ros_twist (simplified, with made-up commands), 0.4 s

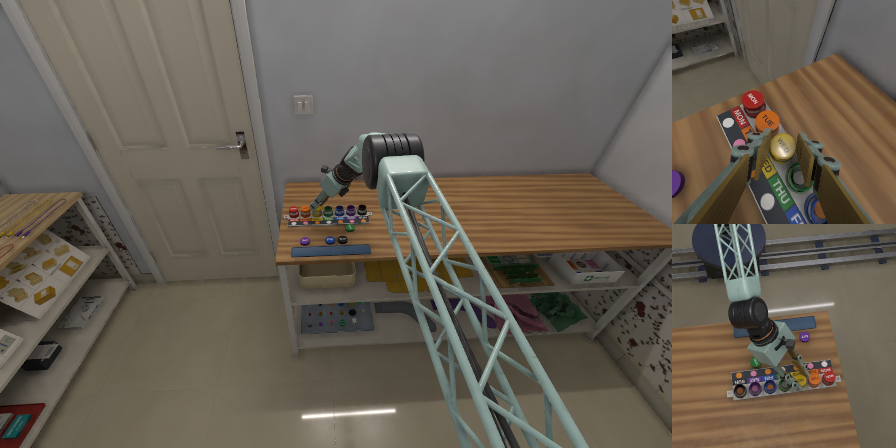R 1217 218 70, 37 44 -82, 77 -64 0, 42. Camera 66 205 870, 78 -5 -62, -6 -100 0

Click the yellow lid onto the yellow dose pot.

twist: {linear: {x: 0.000, y: 0.000, z: -0.034}, angular: {x: 0.00, y: 0.00, z: 0.00}}
gripper: {position: 0.032}
